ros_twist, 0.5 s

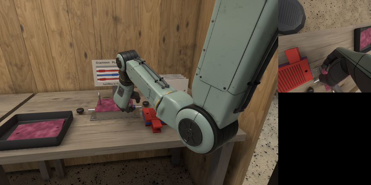R 413 -344 929, -10 -79 -61, 52 48 -71, 20, tips 20 36 149, 27 75 150, 5 75 150, -16 76 146. Base. Camera 158 280 1261, 32 -87 -37, -94 -35 0

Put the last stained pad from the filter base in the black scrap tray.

twist: {linear: {x: 0.070, y: 0.043, z: -0.024}, angular: {x: -0.22, y: 0.48, z: 1.08}}
gripper: {position: 0.008}
thumb: {thumb_x: 0.000, thumb_y: 0.003, thumb_z: 0.003}
index: {index_x: 0.000, index_y: 0.006, index_z: 0.001}
middle: {middle_x: 0.000, middle_y: 0.004, middle_z: 0.002}
ring: {ring_x: 0.000, ring_y: 0.000, ring_z: 0.000}
cmd_vel: {linear: {x: 0.000, y: 0.000}, angular: {z: 0.000}}
